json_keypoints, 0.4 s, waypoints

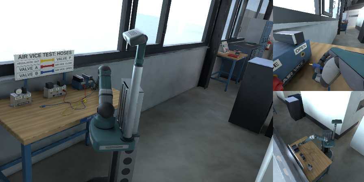R 51 -773 4, 48 -50 -72, -72 -69 -1, 2, tips 17 34 106, 18 58 108, 6 44 64. Base. Camera 319 1305 861, -30 -88 -36, -95 27 15
{"arm": {"points": [-7.4, -712.4, 89.8, 58.6, -764.9, 3.8, 42.7, -780.1, 3.7], "thumb": [17.1, 34.1, 105.5], "index": [18.2, 58.2, 108.4], "middle": [6.3, 44.0, 63.7]}, "base": [0.0, 0.0, 0.000]}

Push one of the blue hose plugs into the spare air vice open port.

{"arm": {"points": [-11.7, -722.4, 111.8, 57.1, -767.1, 23.6, 42.0, -779.9, 20.7], "thumb": [18.3, 43.0, 101.5], "index": [20.2, 47.2, 102.3], "middle": [6.3, 45.0, 62.7]}, "base": [0.1, 0.0, 0.000]}
